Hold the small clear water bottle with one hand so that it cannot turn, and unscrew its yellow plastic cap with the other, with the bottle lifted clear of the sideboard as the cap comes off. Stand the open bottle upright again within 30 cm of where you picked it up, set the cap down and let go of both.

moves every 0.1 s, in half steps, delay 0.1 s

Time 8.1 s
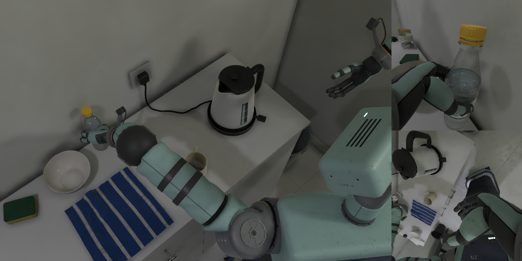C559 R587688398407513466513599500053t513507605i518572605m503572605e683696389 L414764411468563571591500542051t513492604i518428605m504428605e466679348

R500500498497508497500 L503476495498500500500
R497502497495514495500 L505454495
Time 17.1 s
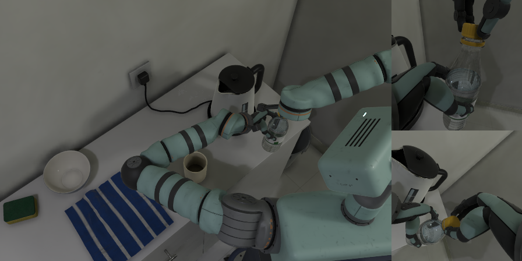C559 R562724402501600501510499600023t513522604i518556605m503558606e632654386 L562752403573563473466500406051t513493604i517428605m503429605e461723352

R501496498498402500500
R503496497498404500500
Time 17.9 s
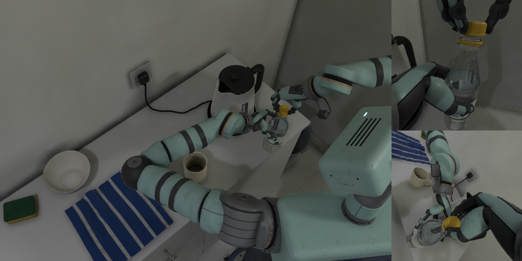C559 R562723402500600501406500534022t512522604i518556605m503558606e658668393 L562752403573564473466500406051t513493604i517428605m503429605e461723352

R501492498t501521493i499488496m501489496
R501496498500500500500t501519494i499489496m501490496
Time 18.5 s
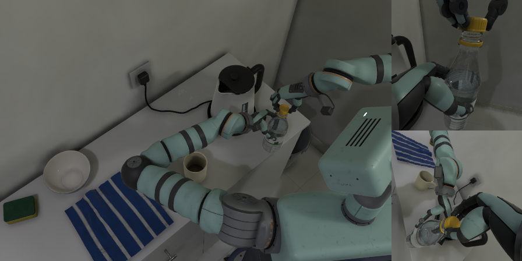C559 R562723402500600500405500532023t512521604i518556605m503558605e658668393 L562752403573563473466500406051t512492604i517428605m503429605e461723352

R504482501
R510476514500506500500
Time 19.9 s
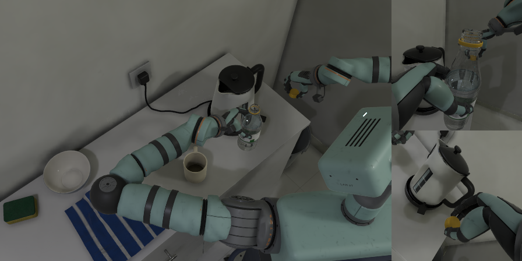C559 R578744432500600500430500571023t512521604i518555604m503557605e664680395 L537737397576563489486500401051t512492605i517428605m503429605e449699327

R512582514500518500500 L427456514500476500500
R509580510502518500500 L426462518500474500500
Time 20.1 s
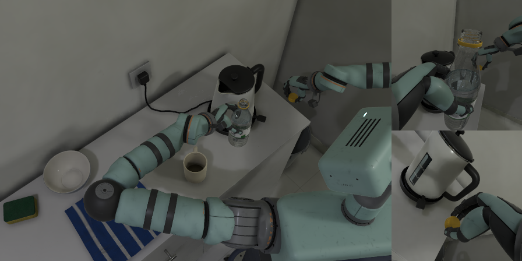C559 R579756435500600500436500577023t512521604i518555604m503557605e662688398 L527731399577563497496500400051t512492605i517428605m503429605e450686318

R506580507502518500500 L425466521500472500500
R505574503500514502500 L423474521500470500500
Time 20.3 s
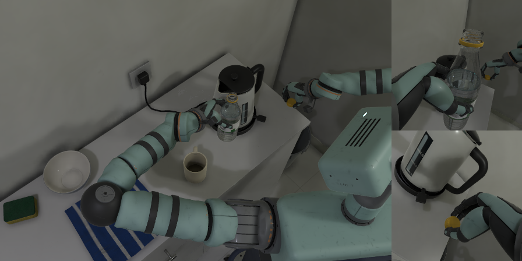C559 R580765436501600500442500581023t512521604i518555604m503557605e660694399 L518727402577564505506500400051t512492605i517428605m503429605e453677314

R504564501500512502500 L423484521500468500500
R504556499t503526491i499486495m501489496 L422496519500468500500e506486484
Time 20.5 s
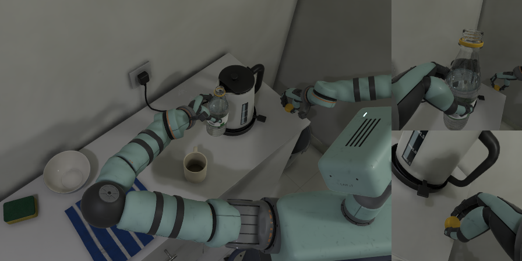C559 R580774437500600500446500584023t512521604i518555604m503557605e659700400 L510726405576564514518500402051t512492605i517428605m503429605e455672311

R504546499t503520494i499490497m501491497 L422508518500466500500
R501536498 L425522513500466500500
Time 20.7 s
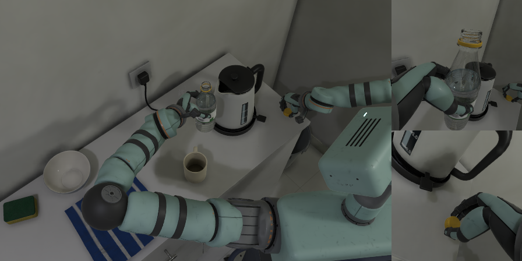C559 R581780437500600500447500585023t512521604i518555604m504557605e658704400 L501726409573564524530500405051t512492605i517428605m503429605e455671310

R501528498 L427534506500468500500
R501518498 L434544498500470500500
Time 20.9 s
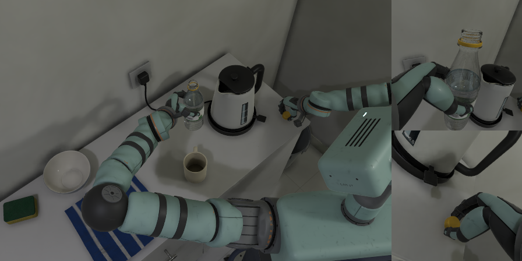C559 R580784437500600500447500585023t513521604i518556605m504557605e657706400 L492730411570564533542500409051t512492605i517428605m503429605e456671310

R504508499 L438552493500470500500
L445560487500474500500
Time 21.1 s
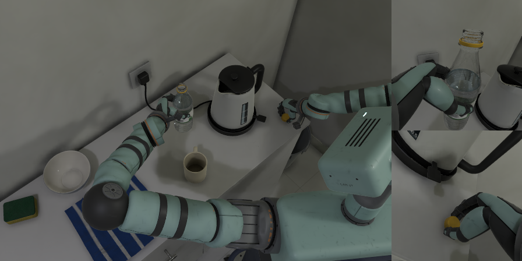C559 R580786437500600500447500585023t513521604i518556605m504557605e657707400 L484735411566563541552500415051t512492605i517428605m503429605e456670312

L452564483498476500500
L460564479498480500500
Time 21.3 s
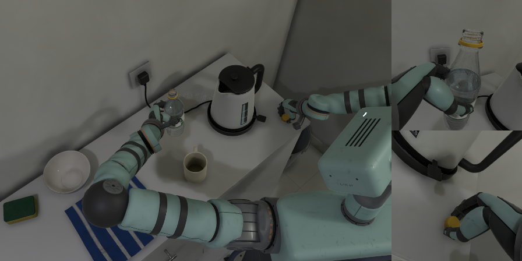C559 R581786437500600500447500585023t513521604i518556605m504557605e657708400 L478743410561564547560500420051t512492605i517428605m503429605e455673313

L469562477500484500500
L478554479500488500500
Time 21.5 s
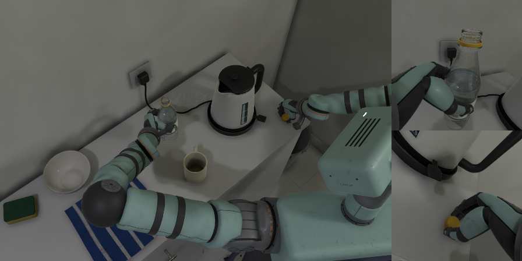C559 R581786437500600500447500585023t513521604i518556605m504557605e657708400 L474748409559564550565500424051t512492605i517428605m502429605e454675313

L485548481500492500500
L492536485
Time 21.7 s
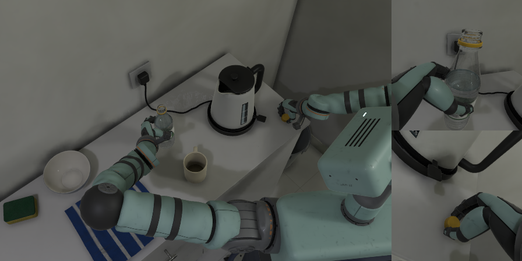C559 R580786437500600500447500585023t513521604i518556605m504557605e657708400 L472755407556564553568500427051t512492605i517428605m503429605e452680313

L498526490500498500500
L499516494
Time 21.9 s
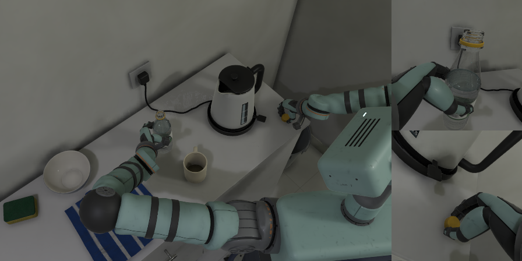C559 R581786437500600500447500585023t513521604i518556605m504557605e657708400 L470760406555564554569500428051t512492605i517428605m503429605e451684313

L501508496500498500500
hold
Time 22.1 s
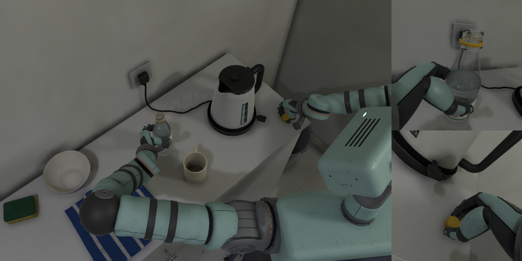C559 R581786437500600500447500585023t513521604i518556605m504557605e657708400 L470763406555564554570500428051t512492605i517428605m503429605e450686313

hold
R501498498 L501498498
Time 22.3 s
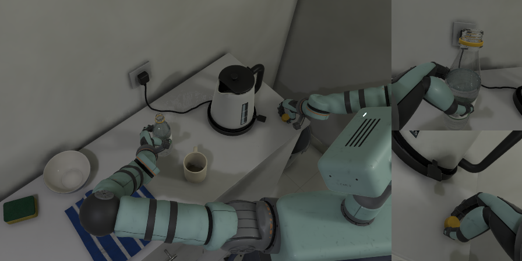C559 R581786437500600500447500585023t513521604i518556605m504557605e657708400 L470763405555564554570500429051t513492605i517428605m503429605e450687313

hold
Rt501516496i499492498m500493498 L501498498t501479497i501513499m501507499
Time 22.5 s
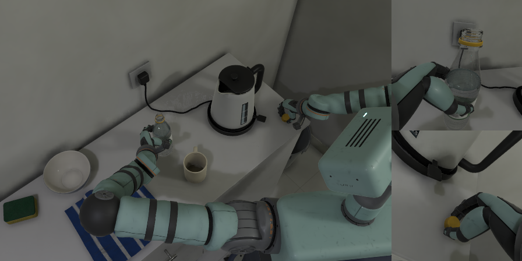C559 R581786437500600500447500585023t513521604i518556605m504557605e657708400 L470764406555564554570500429051t513493605i517428605m503429605e450687313

Rt500505499i500497499m500498499 Lt500493500i500504500m500502500
Rt500499500i500501500m500501500 Lt499500500i500499500m500499500
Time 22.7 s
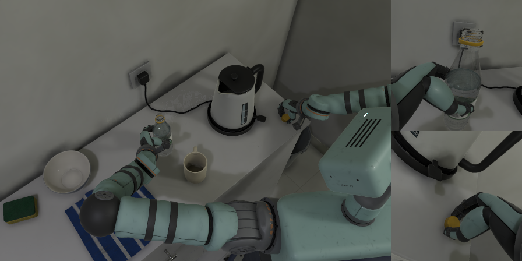C559 R581786437500600500447500585024t513520604i518556605m504558605e657708400 L470764405555564554570500429052t513493605i517428605m503429605e450687313

Rt500499500i500501500m500501500 Lt500501500i499499500m499499500
Rt500499500i500502500m500502500 Lt500501500i499499500m500498500
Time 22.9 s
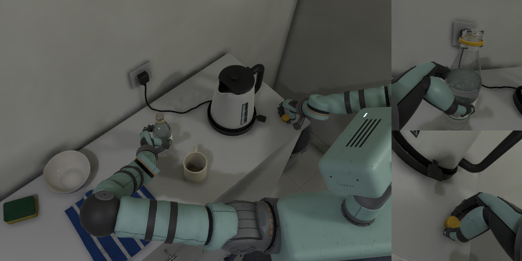C559 R581786437500600500447500585026t513519605i518557605m504558605e657708400 L470764406555564554570500429054t513495605i517427605m503428605e450687313

Rt500498500i500502500m500502500 Lt500501500i499498500m500498500
Rt500495500i500506500m500506500 Lt499505500i500495500m500495500
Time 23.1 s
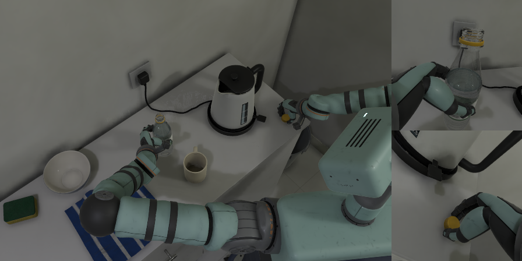C559 R581786437500600500447500585029t513518605i518559605m504560605e657708400 L470764406555564554570500429058t514497605i517425605m503426605e450687313

Rt500492500i500509500m500508500 Lt499510499i501490500m500490500
Rt500494500i500507500m500506500 Lt499508499i501492500m500493500
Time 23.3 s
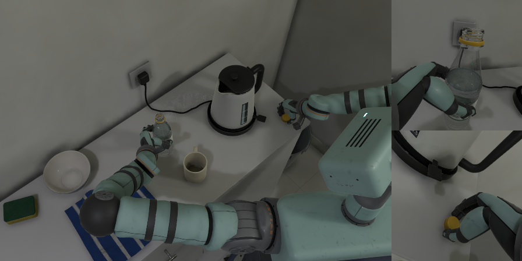C559 R581786437500600500447500585032t513516605i518560605m504562605e657708400 L470764406555564554570500429061t514498605i516424605m503424605e450687313

Rt500497500 Lt500503500i501498500
hold
